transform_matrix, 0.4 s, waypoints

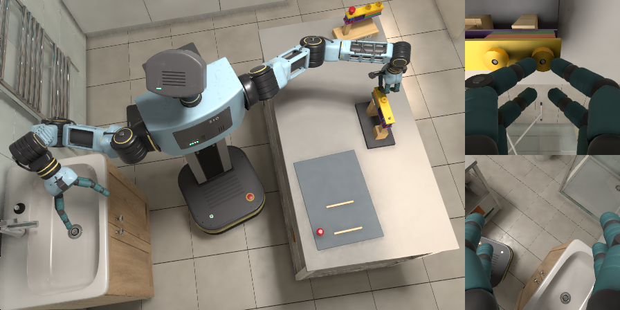R 219 -406 1332, 66 16 -73, 34 -93 10, 112, tips 19 -66 131, 19 66 131, -19 66 131, -19 -66 131. L 161 750 977, 2 7 -100, -95 32 0, 12, tips 18 15 131, 19 -13 130, -19 -14 131, -19 14 130. Base. Camera 668 -76 2379, -35 10 -93, 44 90 -7
right matrix: 0.667 0.340 0.662 0.219 0.317 -0.935 0.161 -0.406 0.674 0.102 -0.732 1.332; gripper: 0.112; thumb: 0.019 -0.066 0.131; index: 0.019 0.066 0.131; middle: -0.019 0.066 0.131; ring: -0.019 -0.066 0.131
left matrix: -0.315 -0.949 0.022 0.161 -0.946 0.315 0.071 0.750 -0.074 0.001 -0.997 0.977; gripper: 0.012; thumb: 0.018 0.015 0.131; index: 0.019 -0.013 0.130; middle: -0.019 -0.014 0.131; ring: -0.019 0.014 0.130
base: 0.000 0.000 0.000

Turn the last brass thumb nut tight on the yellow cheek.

right matrix: 0.668 0.340 0.662 0.219 0.316 -0.935 0.161 -0.406 0.674 0.102 -0.732 1.332
left matrix: 0.604 -0.795 -0.047 0.144 -0.793 -0.606 0.063 0.748 -0.079 0.000 -0.997 0.976; gripper: 0.019; thumb: 0.018 0.016 0.131; index: 0.019 -0.018 0.131; middle: -0.019 -0.017 0.131; ring: -0.019 0.016 0.131
